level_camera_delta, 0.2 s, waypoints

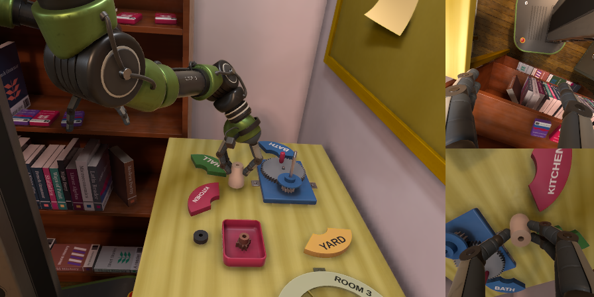R 72 482 707, 0 100 0, -95 0 32, 26, tips 0 -22 145, 12 20 146, -12 22 147. L -311 426 809, 9 100 3, -95 10 -28, 126, tips 0 75 145, 12 -74 147, -12 -74 147. Camera 1339, 4 51 86, 100 -7 0

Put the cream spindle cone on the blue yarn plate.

R503454500500500500484t500506499i500495498m500494498 L500500500
